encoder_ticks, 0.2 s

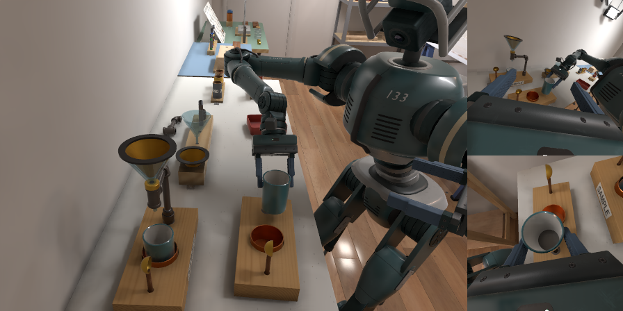R joints 89 47 -94 132 -110 48 26, 375 -19 151, 26 62 -74, 91 -41 -1, 67. L joints 8 40 43 125 -56 86 -25, 331 283 344, 40 -92 -7, -91 -40 6, 110. Torso joints 373. Base. Camera 796 559 669, -39 -75 -53, -90 44 3
3059,2587,982,3553,797,2592,2343,67,2137,2502,2541,3471,1407,3024,1767,110,373,0,0,2048

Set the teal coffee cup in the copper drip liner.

3054,2542,985,3507,797,2592,2343,57,2136,2502,2541,3469,1407,3025,1766,110,373,0,0,2048
